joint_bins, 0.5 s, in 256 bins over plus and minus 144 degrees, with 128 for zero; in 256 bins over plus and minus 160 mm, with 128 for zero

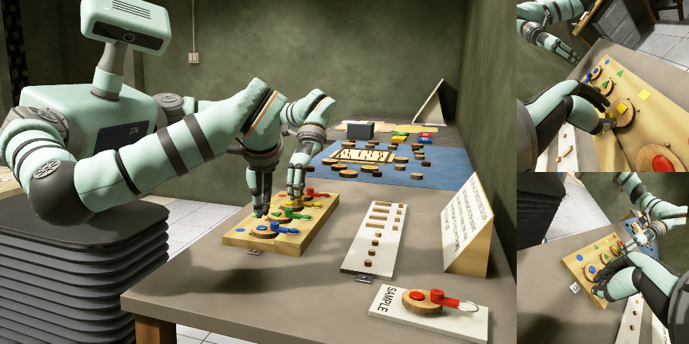R joints 85 56 -33 79 147 -118 -16, 595 -184 885, 0 0 -100, -17 98 0, 4, tips 13 31 104, 20 47 105, 5 48 105. L joints 97 50 -58 85 131 -83 -13, 595 44 853, 0 0 -100, 0 100 0, 20, tips 13 -23 104, 20 -57 105, 5 -56 105. Torso joints 91. Base. Camera 852 -848 1118, -36 91 -23, 93 37 1

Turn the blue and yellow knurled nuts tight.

128 128 128 128 128 128 128 14 128 128 128 128 128 128 128 128 128 129 128 128 128 129 127 129 79 128 129 128 128 128 128 128 127 128 128 128 128 128
